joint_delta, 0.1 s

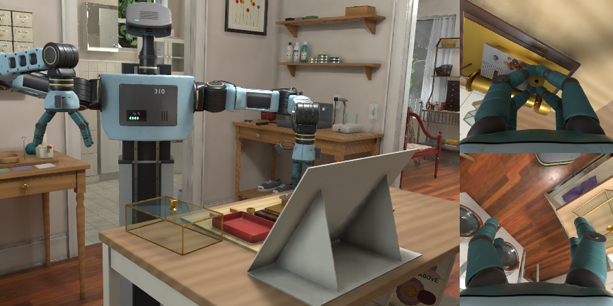R joints 114 56 -97 106 -74 98 144, 447 -235 241, 0 0 -100, 7 100 0, 112, tips 19 -66 131, 19 66 131, -19 66 131, -19 -66 131. L joints 76 82 -78 98 -92 88 165, 436 449 99, 0 0 -100, -86 51 0, 0, tips 19 4 130, 19 -6 130, -19 -5 131, -19 5 130. Torso joints 676. Base. Camera 1703 -62 435, -96 21 -18, 21 98 3

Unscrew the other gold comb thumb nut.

R500500500501500500500500 L496501505503498500277510t500511501i500491500m500491500r500510500 B500500500
